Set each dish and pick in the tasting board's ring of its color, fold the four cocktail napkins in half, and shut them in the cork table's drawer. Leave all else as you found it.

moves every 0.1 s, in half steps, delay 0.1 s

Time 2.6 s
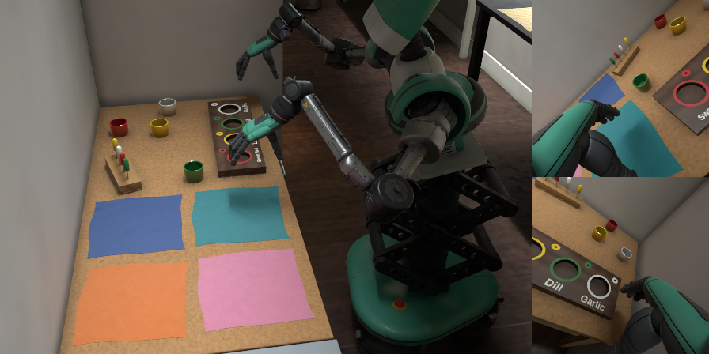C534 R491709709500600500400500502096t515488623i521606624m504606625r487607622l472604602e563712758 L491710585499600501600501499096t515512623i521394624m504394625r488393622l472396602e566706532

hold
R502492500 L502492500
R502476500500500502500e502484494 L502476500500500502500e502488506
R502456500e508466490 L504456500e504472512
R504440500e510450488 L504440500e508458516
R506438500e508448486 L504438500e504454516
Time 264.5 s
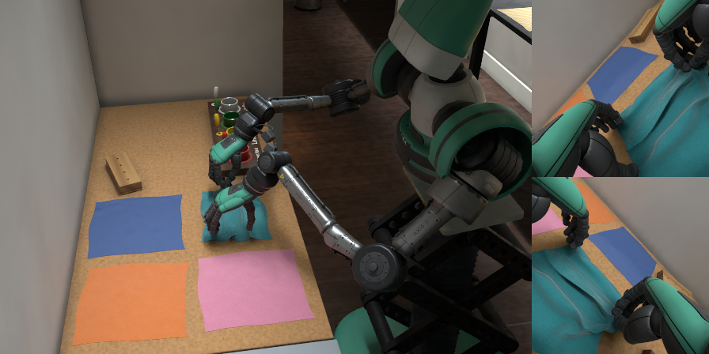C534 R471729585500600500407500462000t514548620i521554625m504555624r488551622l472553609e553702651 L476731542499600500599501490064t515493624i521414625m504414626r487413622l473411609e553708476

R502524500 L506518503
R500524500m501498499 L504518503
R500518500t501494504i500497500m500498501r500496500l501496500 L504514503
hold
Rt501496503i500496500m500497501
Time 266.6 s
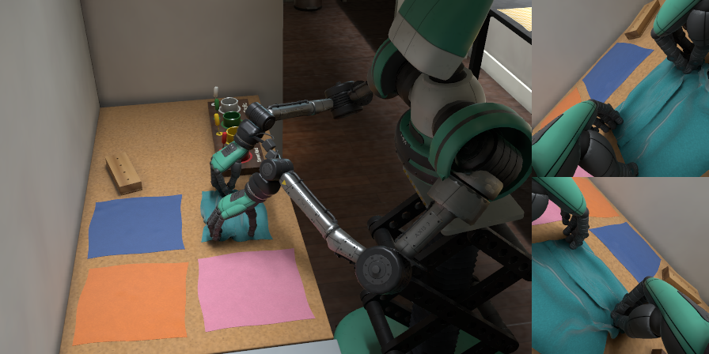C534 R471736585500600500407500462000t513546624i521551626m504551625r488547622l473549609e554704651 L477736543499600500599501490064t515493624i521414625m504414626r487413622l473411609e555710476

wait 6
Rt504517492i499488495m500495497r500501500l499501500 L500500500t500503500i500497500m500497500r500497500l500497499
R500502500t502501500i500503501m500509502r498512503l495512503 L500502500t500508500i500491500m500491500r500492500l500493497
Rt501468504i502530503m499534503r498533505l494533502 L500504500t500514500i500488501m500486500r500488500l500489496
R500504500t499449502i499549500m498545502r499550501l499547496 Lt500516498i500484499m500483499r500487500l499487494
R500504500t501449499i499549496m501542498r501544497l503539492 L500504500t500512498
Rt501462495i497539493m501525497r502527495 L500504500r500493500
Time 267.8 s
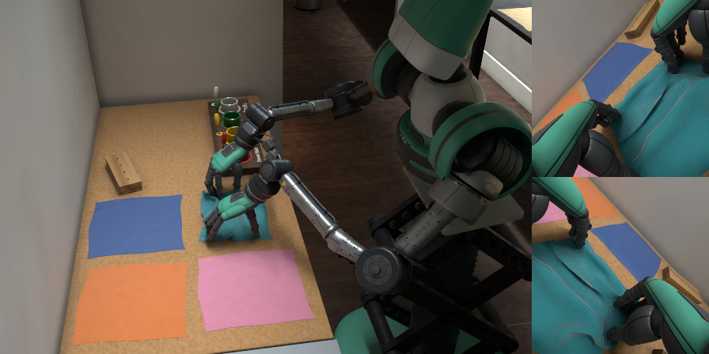C534 R471736585500600500407500462055t513515628i522583629m502586629r486586626l468587610e555704651 L477737543499600500599501490096t515508624i521398625m504397625r487399622l472398604e555710476

Rt502477494i498518494m502514497r502512497l503510495 L500506500m500498500r500495500
R500502500t501493498i500505498m501508498r501504499
R500502500t500501500i501498501m500503499 L500504500
R500504500m500499500
R500504500m500499501 Lm501499501
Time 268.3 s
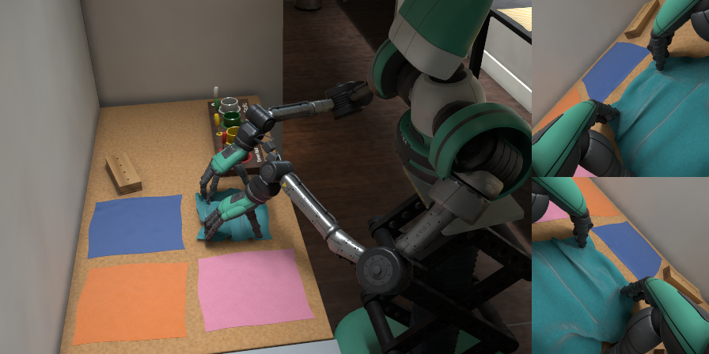C534 R471737585500600500407500462096t515488623i521603625m504606625r488605622l472603603e555704651 L477737543498600500599502490096t515513623i521394624m503394625r487393622l471396602e556710476

R500506500
Lm501498501
R500506500m500499500 L500506500m501498500
R500506500
hold
L500504500
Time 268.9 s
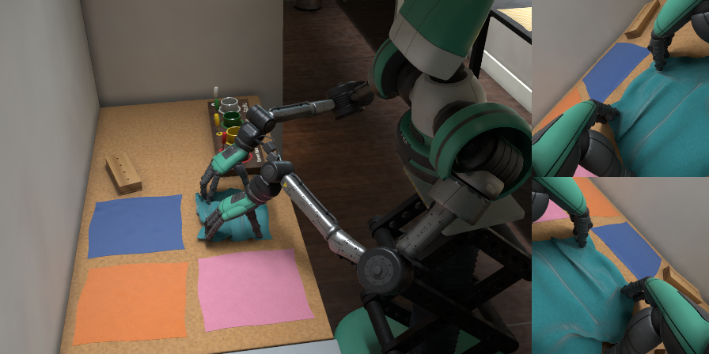C534 R471737585499600500407499462096t515490623i521604625m504605625r488605622l472603603e555704651 L477737543497600500599503490096t515513623i521394624m504394625r487393622l471396602e556710476

Rm500498501 Lm501498500
hold
hold
hold
Rm501498501
hold
Rm501497501 L498506500
hold
L500504500
Lm500497500
hold
hold
L498506500
hold
Lm501498499
L500504500
Rm500496501
Lm500497500
L498504500m500498500
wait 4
Lm500497501
hold
L500506500
L500506500
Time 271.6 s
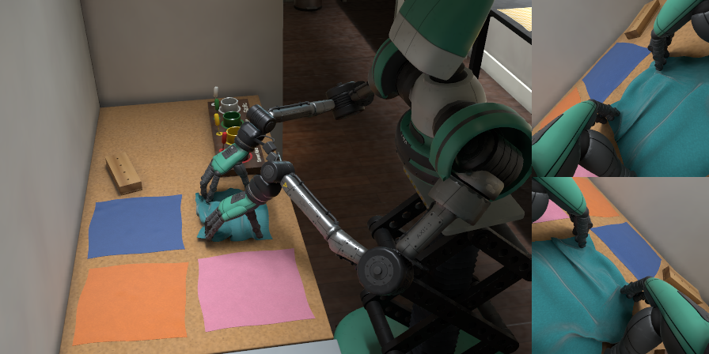C534 R471737585499600500407499462096t515490623i521604625m504605625r488605622l472603603e555704651 L477737543497600500599503490096t515513623i521394624m504394626r487393622l471396602e556710476

hold
hold
L498504500
Rm501496500 Lm500497499
hold
hold
R500506500
hold
Rm500497501
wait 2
R502502500t500498499i500502499m500500501r500502500l500502499 L498500500501500496500
R500496500501498494500 L498494500499500494500
